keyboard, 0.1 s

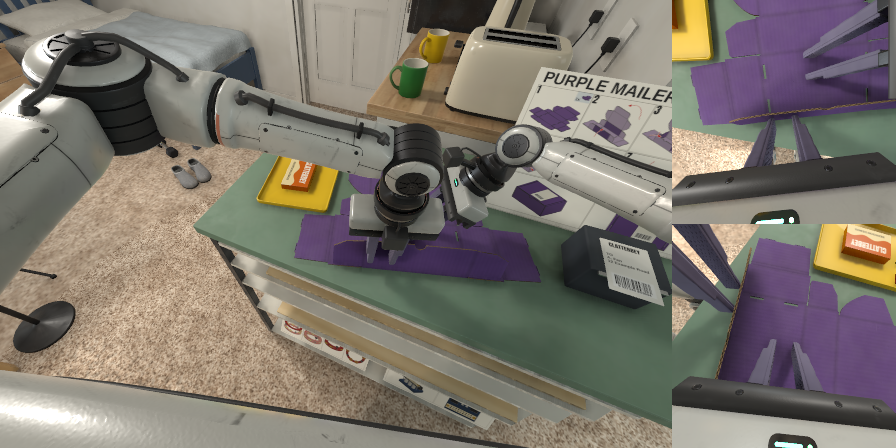R 165 479 364, -48 88 6, 9 -2 100, 29. L 88 445 271, 2 99 14, 100 -1 -8, 30. Base. Head 8 52. Camera 498, 0 79 62, 100 0 0

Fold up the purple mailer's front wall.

L> a1 r4 s5
